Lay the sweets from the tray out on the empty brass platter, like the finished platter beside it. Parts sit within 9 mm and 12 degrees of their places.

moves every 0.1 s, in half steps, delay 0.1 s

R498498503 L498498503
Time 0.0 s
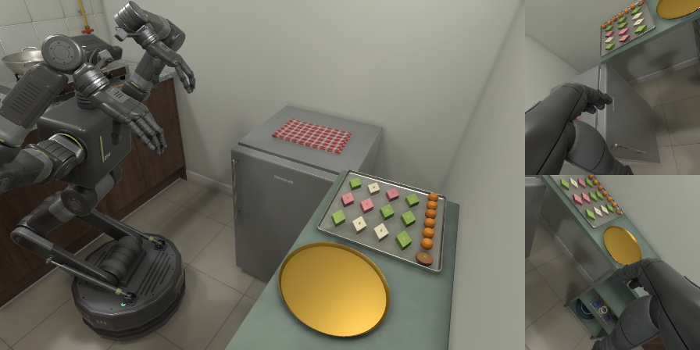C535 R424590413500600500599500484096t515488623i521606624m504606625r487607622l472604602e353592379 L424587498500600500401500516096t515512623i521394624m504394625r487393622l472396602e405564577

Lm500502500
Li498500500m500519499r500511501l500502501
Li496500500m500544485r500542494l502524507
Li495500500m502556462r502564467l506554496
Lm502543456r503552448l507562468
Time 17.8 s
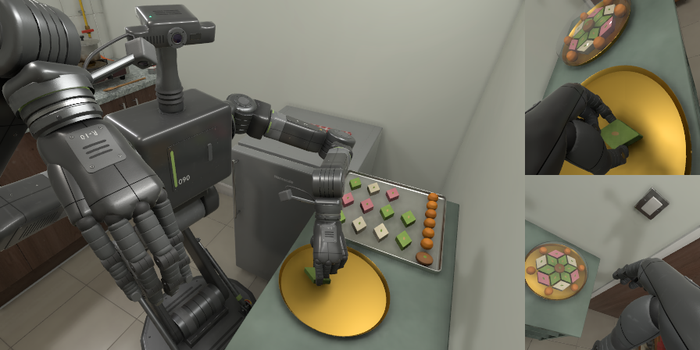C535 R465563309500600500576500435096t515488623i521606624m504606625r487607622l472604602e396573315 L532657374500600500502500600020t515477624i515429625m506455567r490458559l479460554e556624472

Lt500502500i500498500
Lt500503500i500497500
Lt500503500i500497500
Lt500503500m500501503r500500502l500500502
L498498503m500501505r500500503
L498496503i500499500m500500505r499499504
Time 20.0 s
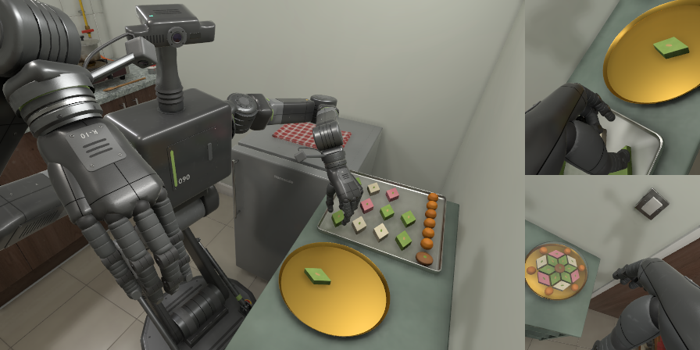C535 R465563309500600500576500435096t515488623i521606624m504606625r487607622l472604602e396573315 L551647419500600500450500587027t515482624i515424625m506456574r490460566l479461560e548610518

L515498534
hold
L500500500
hold
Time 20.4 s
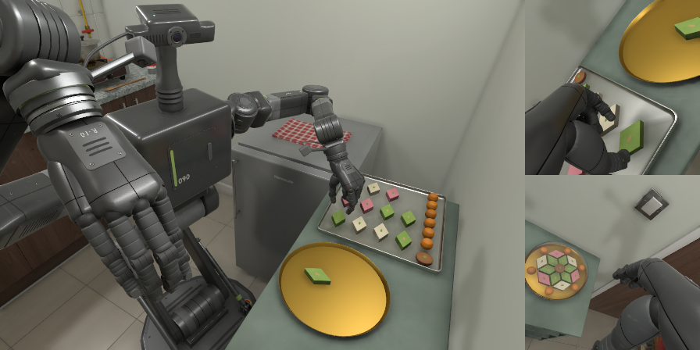C535 R465563309500600500576500435096t515488623i521606624m504606625r487607622l472604602e396573315 L555647427500600499443501582027t515482624i515424625m506456574r490460566l479461560e544606526

hold
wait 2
L502500501
hold
hold
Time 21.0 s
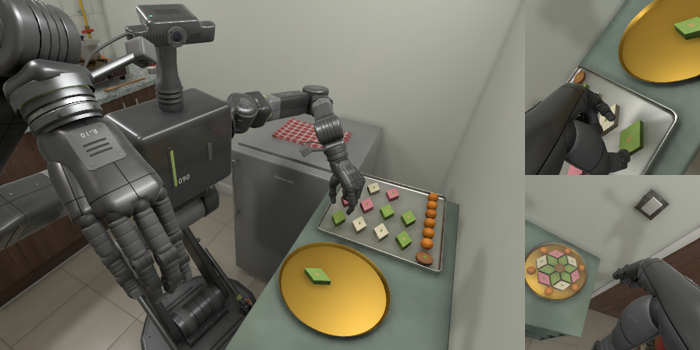C535 R465563309500600500576500435096t515488623i521606624m504606625r487607622l472604602e396573315 L555647427500600500443500582027t515482624i515424625m506456574r490460566l479461560e544606526

hold
L497522501
L497544501502498501500
L497548501
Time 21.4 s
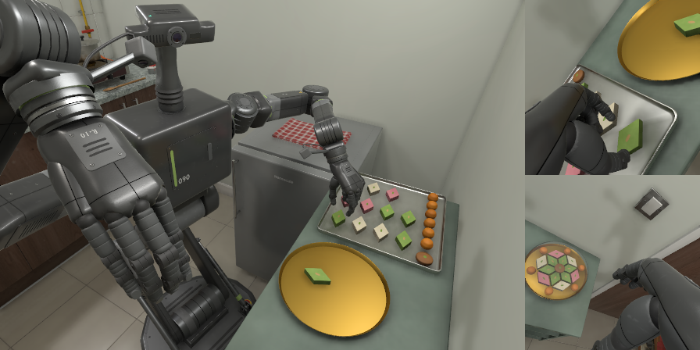C535 R465563309500600500576500435096t515488623i521606624m504606625r487607622l472604602e396573315 L555650427500600500443500582027t515482624i515424625m506456574r490460566l479461560e544606526

L498536499t500498500i500503500
L498522499t500496500i500505500
L500512500t500496500
Lt500496500i500505500
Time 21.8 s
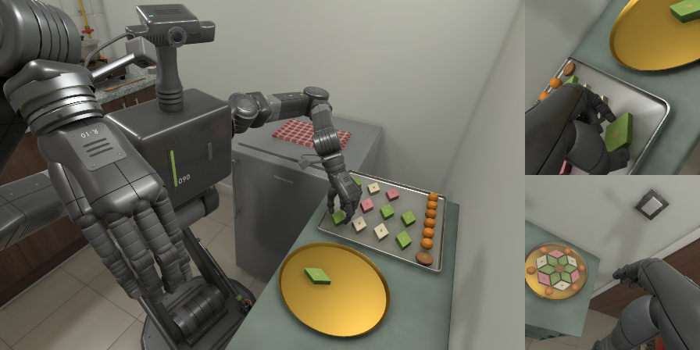C535 R465563309500600500576500435096t515488623i521606624m504606625r487607622l472604602e396573315 L555657427500600501442499582023t515480624i515427625m506456574r490460566l479461560e543608526

Lt500496500i500505500
Li500505500
Lt500498500i500503500
Lt500496499i500505499m500500497r500500497l500500498
L500490500i501505499
L498472499t501493499i501507499m500500497r500500497l501500497
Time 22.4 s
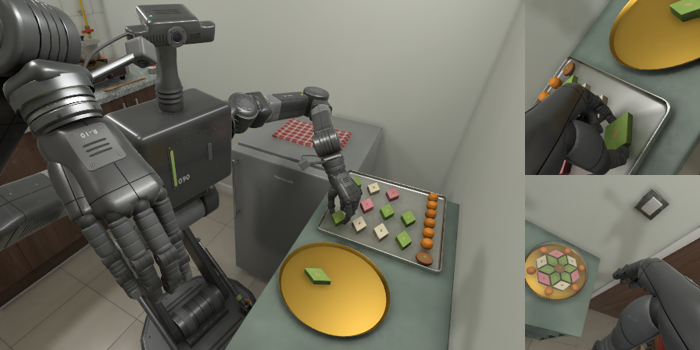C535 R465563309500600500576500435096t515488623i521606624m504606625r487607622l472604602e396573315 L555658427500600500442499582020t515478624i515429626m506456573r490460565l479461559e543608526

L498458496498498499500m500500497r500500497l501500497
L495450488498494499500m500500497r500500497
L489458471500488500500t500494499m500500497l500499498
L483470446500482500500m500500497r500499498e544524424
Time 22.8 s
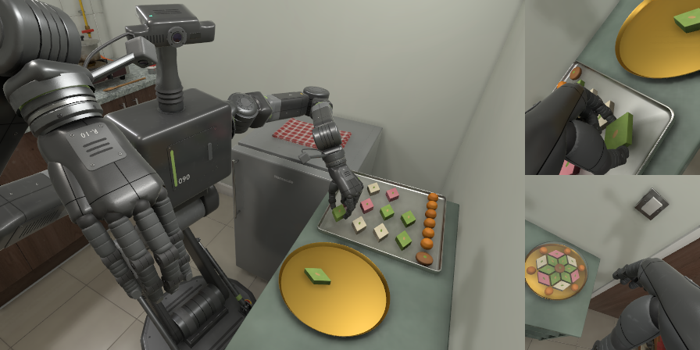C535 R465563309500600500576500435096t515488623i521606624m504606625r487607622l472604602e396573315 L555651426500600500441500580019t515477624i515430626m506456569r490460561l479461556e544607525

L475486423500478500500
L471494407501476498500l500499499
L468498400500476500500
L467498398500476500500
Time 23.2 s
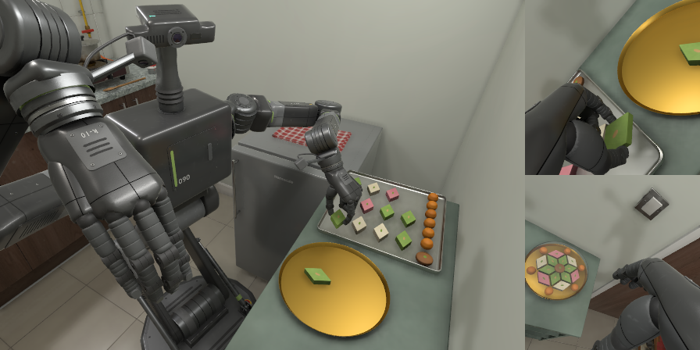C535 R465563309500600500576500435096t515488623i521606624m504606625r487607622l472604602e396573315 L550647412500600500430500571019t515477624i515430626m506456566r491459559l479460554e554614505

L468498400500476500500
L465498401501476498500e503512354
L469502410499478497500e492506373
L474510425498482499500e487508402
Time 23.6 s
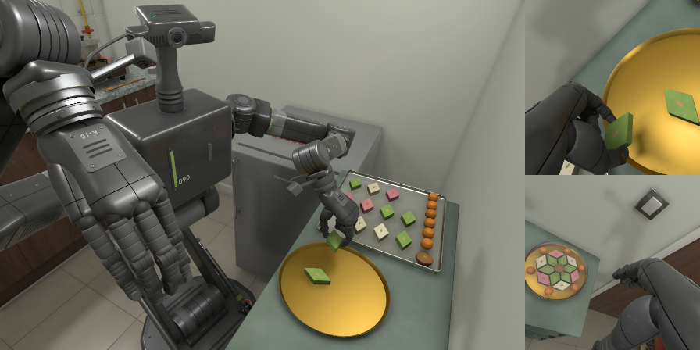C535 R465563309500600500576500435096t515488623i521606624m504606625r487607622l472604602e396573315 L544647391500600500419500558019t515477624i515430626m506456566r490459559l479459554e558620474

L481514450498488499500
hold
L498500499
hold
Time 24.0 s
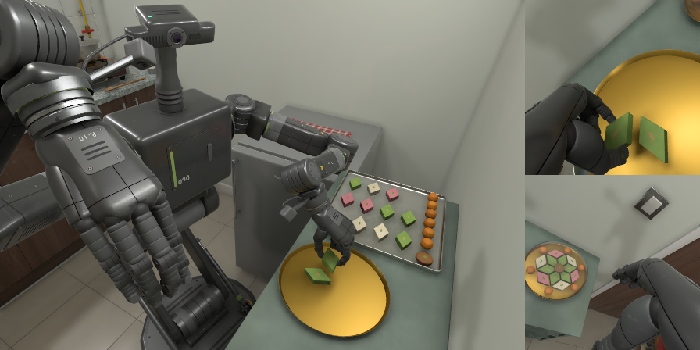C535 R465564308500600500576500435096t515488623i521606624m504606625r487607622l472604602e396573315 L540649379501600500414500550019t515477624i515430626m506456566r491459559l479459554e555621459

hold
hold
hold
L502520501499500502500
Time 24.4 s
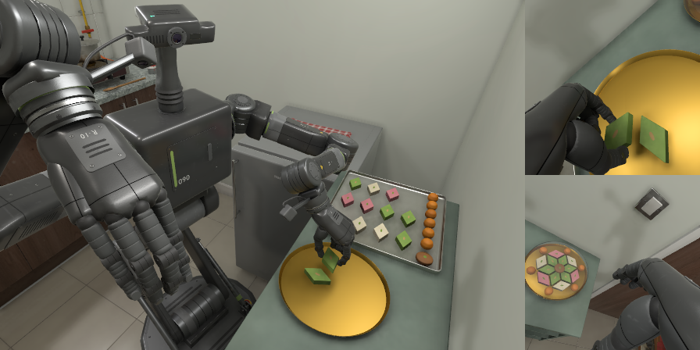C535 R465563309500600500576500435096t515488623i521606624m504606625r487607622l472604602e396573315 L540649380501600500414501550019t515477624i515430626m506456566r491459559l479459554e555621460

L505538503501498503500
L505542503
L501528503t500495500i500505499
L499516502t500498500i500502500
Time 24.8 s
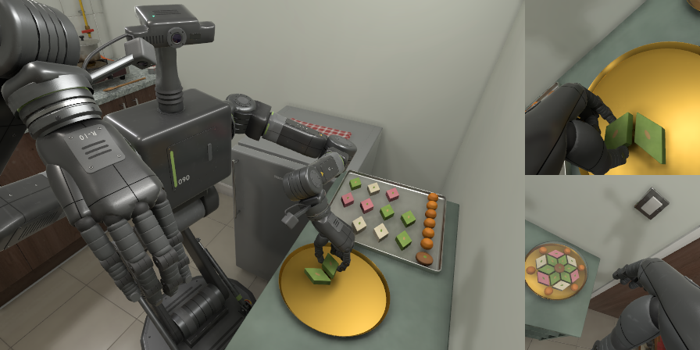C535 R465563309500600500576500435096t515488623i521606624m504606625r487607622l472604602e396573315 L540655380499600501413499550019t515477624i515430626m506456566r491459559l479459554e555624461

L499506502t500501500i500499500
Li500498500
L501500503t500502500i500498500
Lt500502500i500497500
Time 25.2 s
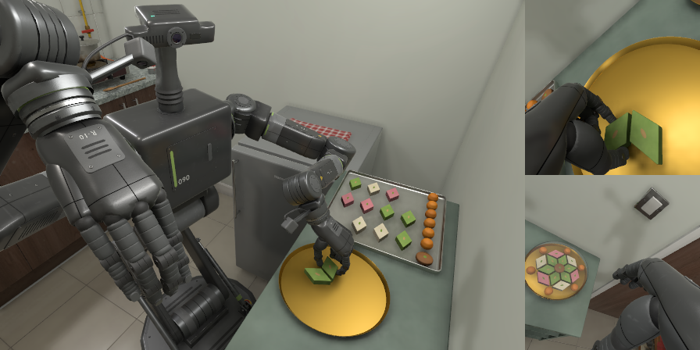C535 R465563309500600500576500435096t515488623i521606624m504606625r487607622l472604602e396573315 L540658379500600500413499550022t515479625i515428626m506456566r491459559l479459554e554625461

Lt500505500i500494500m500500501r500500501l500500501
Lt500503500i500496500m500500504r500501503
Lm500500506r500502503l500500503
Lm500500506r500502503l500500502
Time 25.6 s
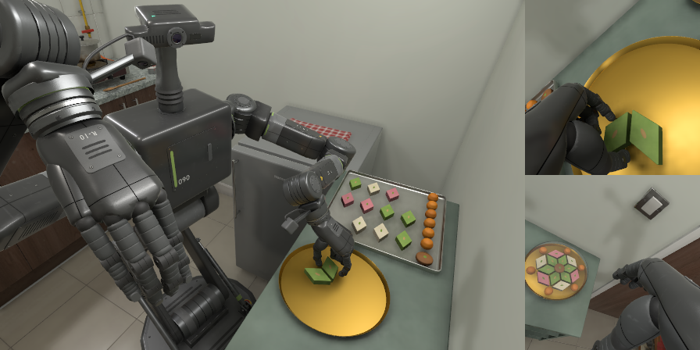C535 R465563309500600500576500435096t515488623i521606624m504606625r487607622l472604602e396573315 L541658379500600500413499550028t515483625i515423626m506457569r491460561l478459555e554625461

L499496506m500500504r500500502
Lr500500502l500500502
Lm500500501r499499503l501502503
hold
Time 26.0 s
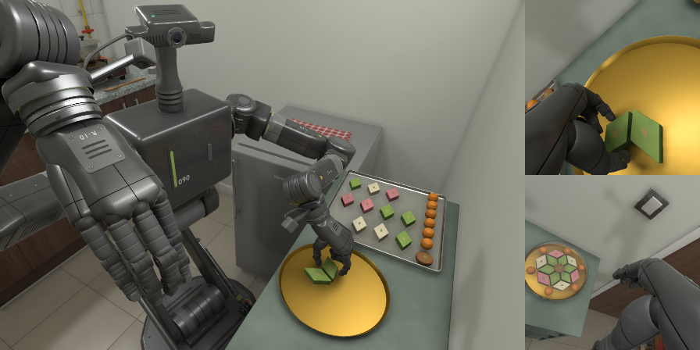C535 R465563309500600500576500435096t515488623i521606624m504606625r487607622l472604602e396573315 L540658380500600500413499550028t515483625i515423626m506457573r491461564l478459557e554625462

Ll500501501
hold
L499488502
L499472502
L503458506498502499500l501500501
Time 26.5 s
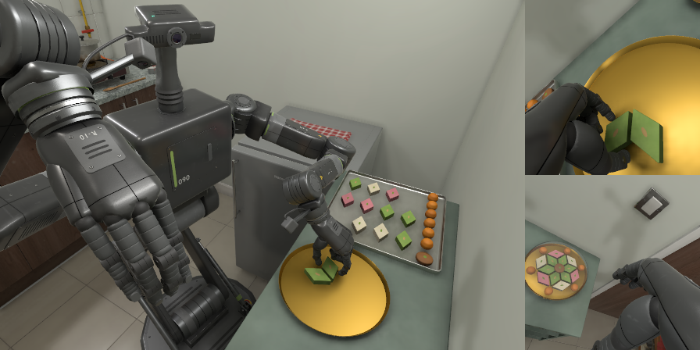C535 R465563309500600500576500435096t515488623i521606624m504606625r487607622l472604602e396573315 L540657380500600500413499550028t515483625i515423626m506457574r490460566l478461559e554625461

L509450512498506499500
L523458527500510500500
L542472547500516500500e516476569
L561488566500520500500e514478603
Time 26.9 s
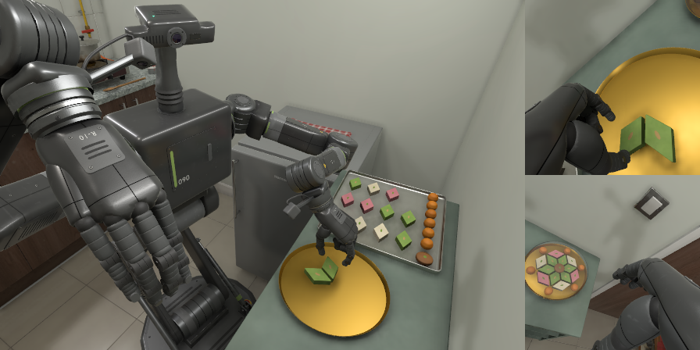C535 R465563308500600500576500435096t515488623i521606624m504606625r487607622l472604602e396573315 L542649382500600500415500553028t515483625i515423626m506457574r490460566l479461560e556621464

L573494577500520500500e508478622
L579498583500520500500
L578498584500520500500
L578498584500520500500
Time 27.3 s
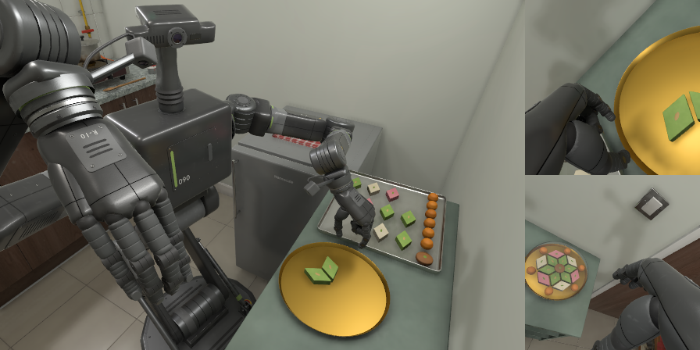C535 R465563309500600500576500435096t515488623i521606624m504606625r487607622l472604602e396573315 L557647396500600500423500564028t515483625i515423626m506457574r490460566l479461560e558617487

L579498583498520499500
L579498583498520499500
L579498583500520500500
L582498582500520500500
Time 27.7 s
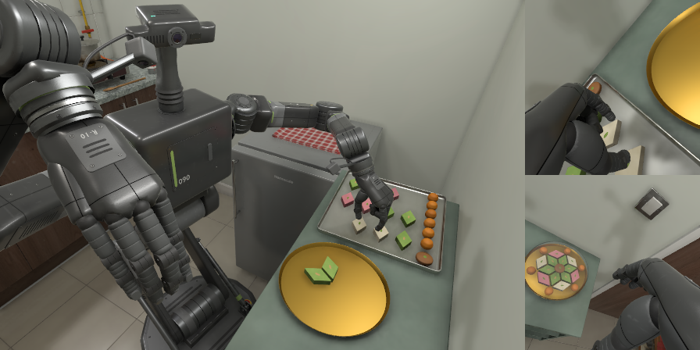C535 R465563309500600500576500435096t515488623i521606624m504606625r487607622l472604602e396573315 L573647413500600500433500574028t515483625i515423626m506457574r490460566l479461560e552612509

L580500581500520500500
L571500573500518500500
L559498562500516500500
L540498542500512500500
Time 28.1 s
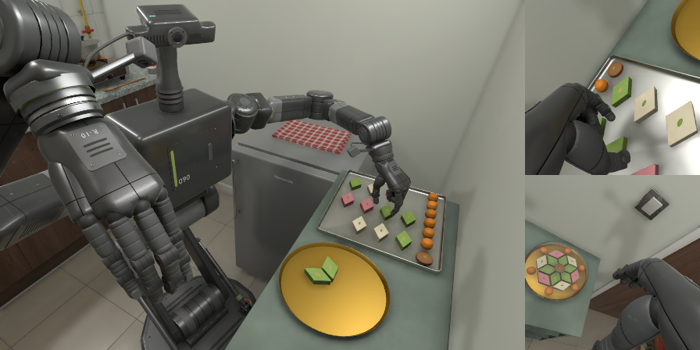C535 R465563309500600500576500435096t515488623i521606624m504606625r487607622l472604602e396573315 L589647429500600500444500583028t515483625i515423626m506457574r490460566l479461560e547608521

L519498520
hold
L498498499
hold
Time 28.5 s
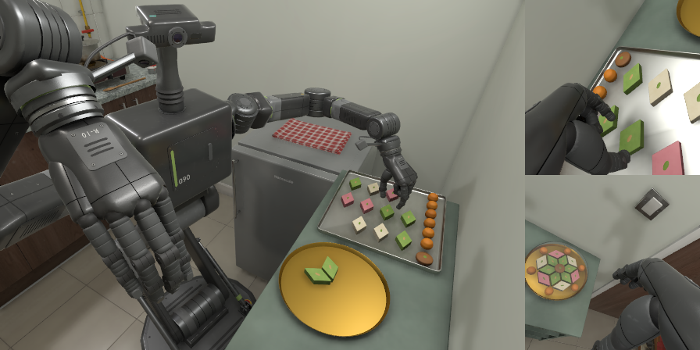C535 R465563309500600500576500435096t515488623i521606624m504606625r487607622l472604602e396573315 L594647435500600500448500586028t515483625i515423626m506457574r490460566l479461560e545607524

hold
hold
L497498498
L498498496
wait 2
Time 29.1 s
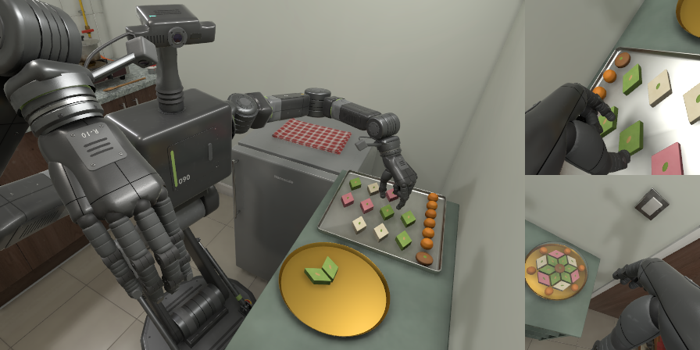C535 R465563309500600500576500435096t515488623i521606624m504606625r487607622l472604602e396573315 L594647434500600500448500586028t515483625i515423626m506457574r490460566l479461560e545607523

hold
L498522503
L497542505501500498500
L498548503
L498534499t500497500i500505500
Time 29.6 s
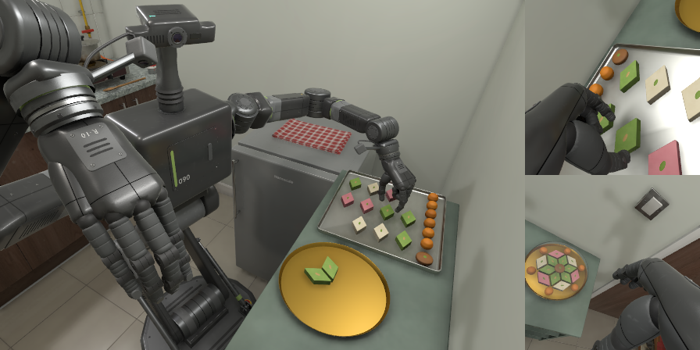C535 R465563309500600500576500435096t515488623i521606624m504606625r487607622l472604602e396573315 L594652435500600500448500586028t515483625i515423626m506457574r490460566l479461560e545608524

L498522499t500494500i500507500
L497512501i500507500
Lt500495500i500508500
Lt500499500i500504499
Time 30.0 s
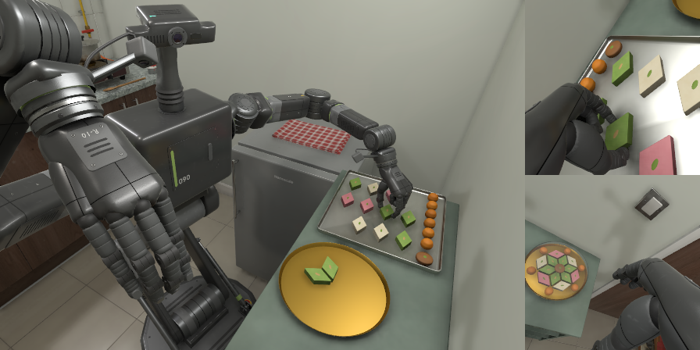C535 R465563309500600500576500435096t515488623i521606624m504606625r487607622l472604602e396573315 L594657435500600500448500586021t515479625i515429626m506457574r490460566l479461560e545609524

L500500500t501496499i501508498m500500499r500500499l500500499
Lt501494499m500500497r500500497l500500497
Lt501492499i501507499
Lm500500497r500500497
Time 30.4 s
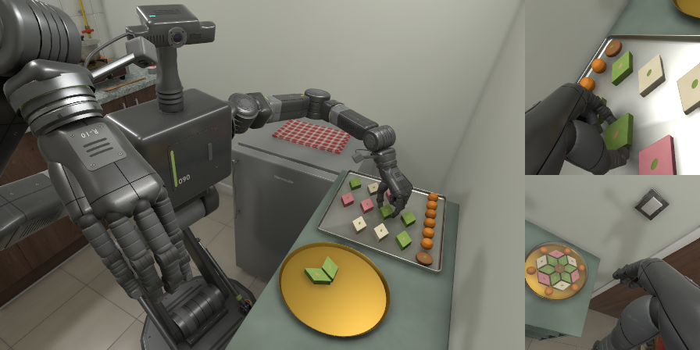C535 R465563309500600500576500435096t515488623i521606624m504606625r487607622l472604602e396573315 L594658435500600500448500586020t515479625i515431626m506457573r490460565l479461559e545609524

L497496501t500493499m500500497r500500497l501499498
L497482501m500500497l501499498
L498464499
L495450493500504500500m500499498r500499498l500500498
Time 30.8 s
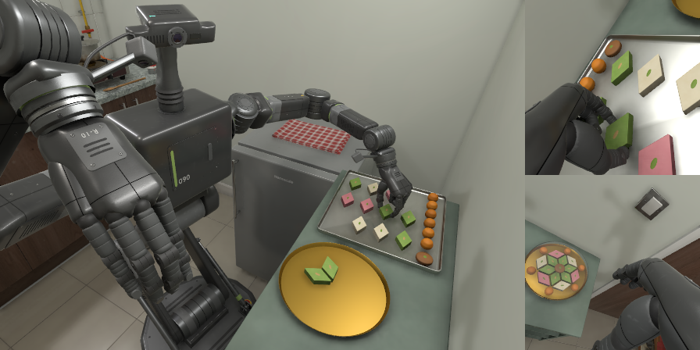C535 R465563309500600500576500435096t515488623i521606624m504606625r487607622l472604602e396573315 L594657435500600500448500586020t515478625i515431626m506456569r490460562l479460556e545609524

L487450483500510500500
L471464462500516500500e514496480
L457480443500520500500
L443490423500522500500
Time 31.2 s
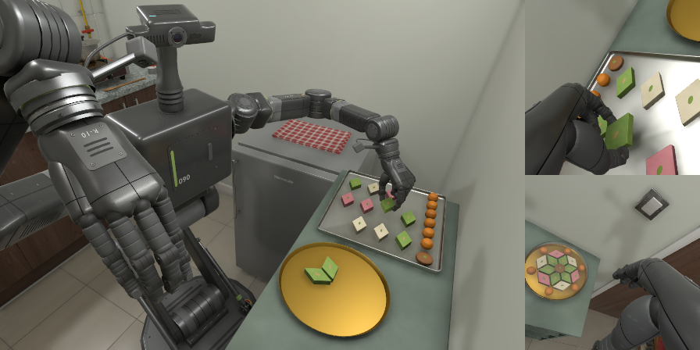C535 R465563309500600500576500435096t515488623i521606624m504606625r487607622l472604602e396573315 L591648431500600500454500589020t515478625i515431626m506455567r490459560l478460554e546608522

L434496414500522500500
L432498410500520500500
L431498412500520500500
L433498413500522500500
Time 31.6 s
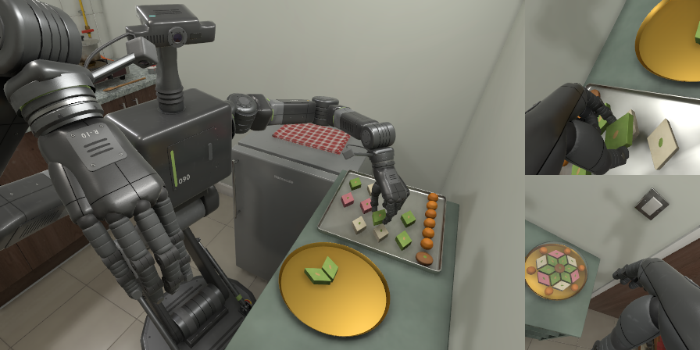C535 R465563309500600500576500435096t515488623i521606624m504606625r487607622l472604602e396573315 L579647414500600500468500595020t515478625i515431626m506455567r490459560l478460554e552611511

L433498413500522500500
L431498412499522502500e521512420
L432498410497522501500e518508418
L431498412498522499500
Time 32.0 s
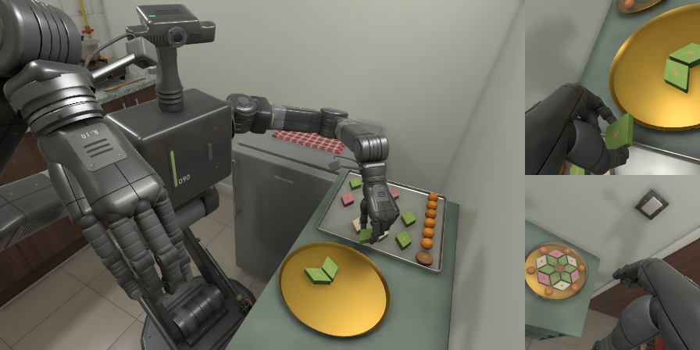C535 R465563309500600500576500435096t515488623i521606624m504606625r487607622l472604602e396573315 L565647396500600500482500598020t515478625i515431626m506455567r490459560l478460554e556615496

L433500415500520500500
L443506428500518500500
L456512444500514500500
L474510469
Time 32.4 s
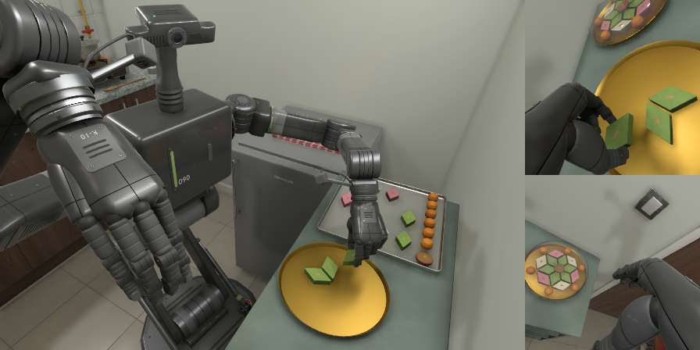C535 R465563309500600500576500435096t515488623i521606624m504606625r487607622l472604602e396573315 L552648379500600501497499600020t515478625i515431626m506455567r490459560l478460554e558617478

hold
L499498502497500501500
hold
L501498503
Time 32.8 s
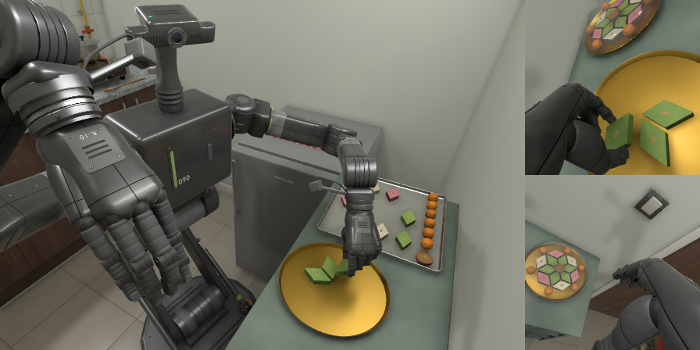C535 R465563309500600500576500435096t515488623i521606624m504606625r487607622l472604602e396573315 L549649374500600500500500600020t515478625i515431626m506455567r490459560l478460554e558619474

L503510502
L504530500
L504540500
L502534501
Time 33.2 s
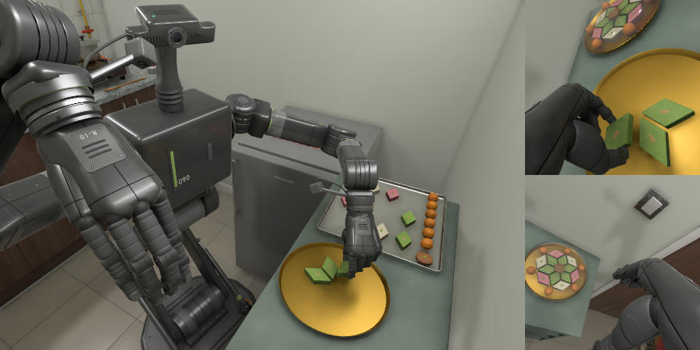C535 R465563309500600500576500435096t515488623i521606624m504606625r487607622l472604602e396573315 L550652374500600500500500600020t515478625i515431626m506455567r490459560l478460554e558620475

L499520502t500497499i500504499
L498510503t499500500i500501500
Lt500501500i500499500
L499500502t500501500i500498500
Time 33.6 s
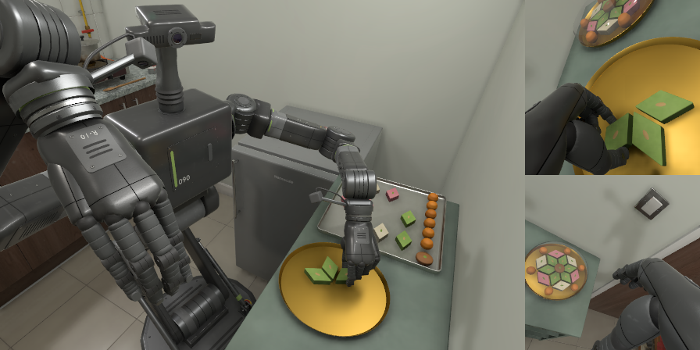C535 R465563309500600500576500435096t515488623i521606624m504606625r487607622l472604602e396573315 L550657374500600500500500600021t515479625i515431626m506455567r490459560l478460554e557623475

Lt500502500i500497500
Lt500503500i500497500
Lt500505500i500494500m500501503r500500502l500500502
Lt501502500m500501505r500501503l501501503
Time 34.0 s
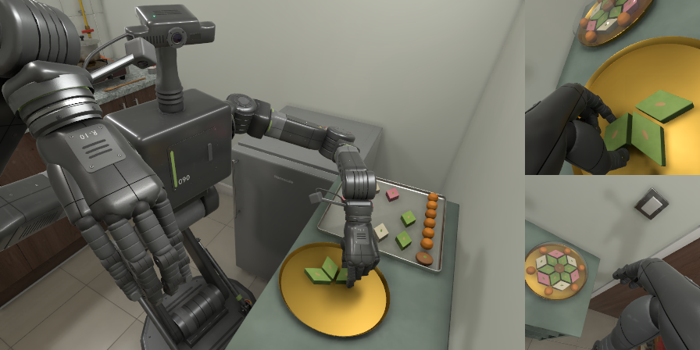C535 R465563309500600500576500435096t515488623i521606624m504606625r487607622l472604602e396573315 L550658374500600500500500600024t514481625i515428626m506455567r490459560l478460554e557623475

Lm500500505r500502503l501502503
L500496504i500500499m500500504r500501503l501501503
L501496505l500500502
Lm500500502
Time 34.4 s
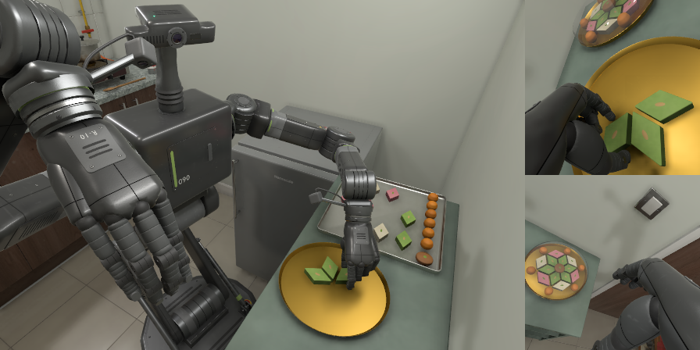C535 R465563309500600500576500435096t515488623i521606624m504606625r487607622l472604602e396573315 L550658374500600500500500600029t515483625i515423626m506456572r490461563l479462557e557623475

Lr500499501l500500501
Lr500499501l500500501
Lr500499501
L499494502r500500501
L498480503r500500501
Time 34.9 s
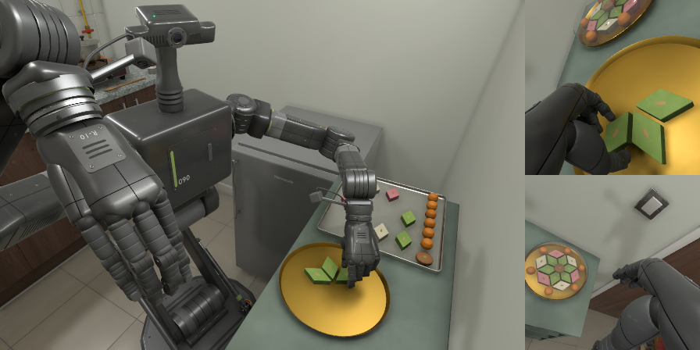C535 R465563309500600500576500435096t515488623i521606624m504606625r487607622l472604602e396573315 L550658374500600500500500600028t515483625i515424625m506456574r490460565l478461559e557623475

L498464503
L501452510500498500500
L505454524501494498500
L513464549500490500500
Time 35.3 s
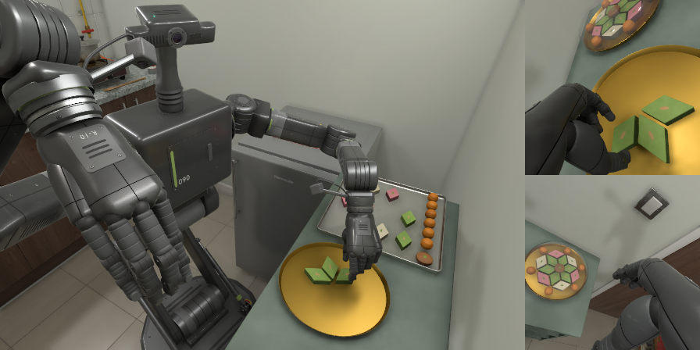C535 R465563309500600500576500435096t515488623i521606624m504606625r487607622l472604602e396573315 L550651375500600500499500600028t515483625i515424625m506456574r490460566l478461559e557620475

L520480574500486500500e500482572
L528492595500486500500e494482594
L530498608500486500500e486482608
L533500611500486500500
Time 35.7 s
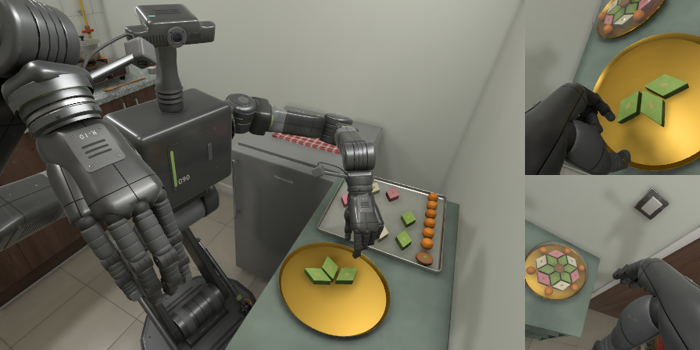C535 R465563309500600500576500435096t515488623i521606624m504606625r487607622l472604602e396573315 L555647391501600500490500599028t515483625i515424625m506456574r490460566l478461559e558616488

L532498613500484500500
L531498610502486501500
L531498610502486501500
L531498610500486500500
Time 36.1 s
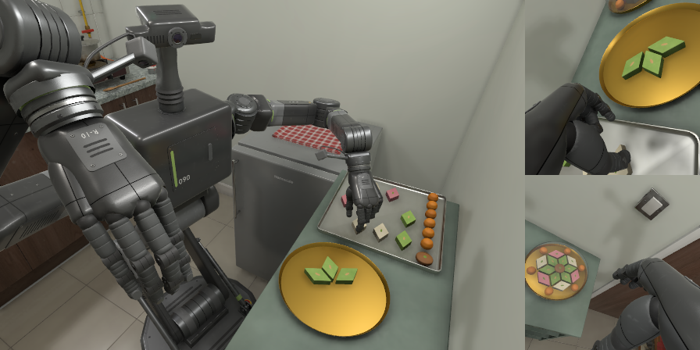C535 R465563309500600500576500435096t515488623i521606624m504606625r487607622l472604602e396573315 L562647413500600500480500598028t515483625i515424625m506456574r490460566l478461559e552612511

L531498610500484500500
L533498611500484500500
L533498611502486501500
L531498610502486501500
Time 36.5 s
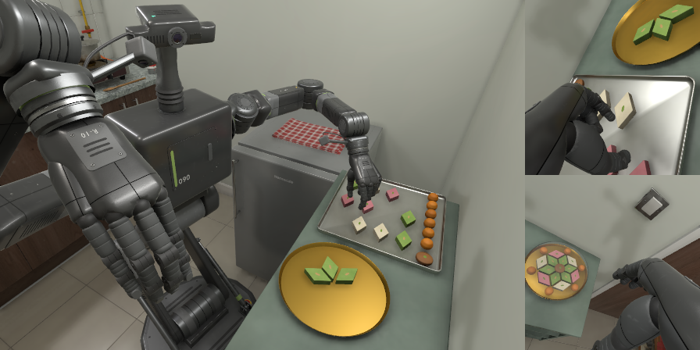C535 R465563309500600500576500435096t515488623i521606624m504606625r487607622l472604602e396573315 L568647436501600499469501595028t515483625i515424625m506456574r490460566l478461559e539602531

L533498611500486500500
L532500609500486500500e430452550
L533500607500486500500
L528498592500488500500
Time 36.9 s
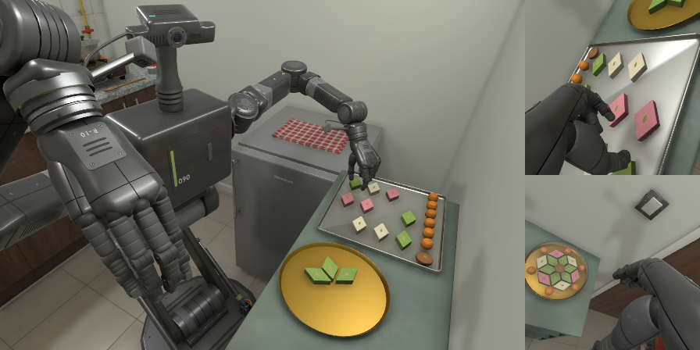C535 R465563309500600500576500435096t515488623i521606624m504606625r487607622l472604602e396573315 L575647459500600500460501592028t515483625i515424625m506456574r490460566l478461559e525591544

L521498572502490501500
L512498539502494501500
hold
hold
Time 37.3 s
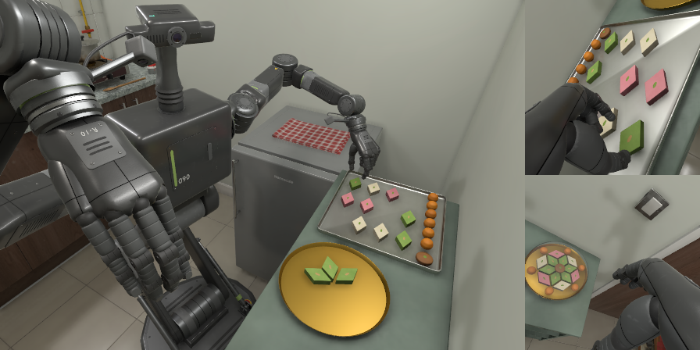C535 R465563309500600500576500435096t515488623i521606624m504606625r487607622l472604602e396573315 L578647471500600500454500589028t515483625i515424625m506456574r490460566l478461559e516586548

hold
hold
L499500497
L500502496
hold
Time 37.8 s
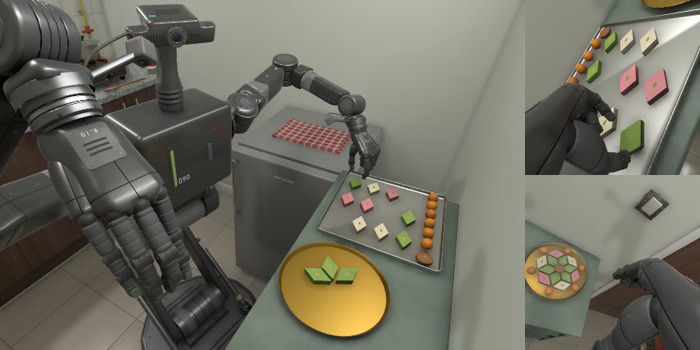C535 R465563309500600500576500435096t515488623i521606624m504606625r487607622l472604602e396573315 L578647471500600500455500589028t515483625i515424625m506456574r490460566l478461559e516586548

L500500496
hold
hold
hold
L497522501
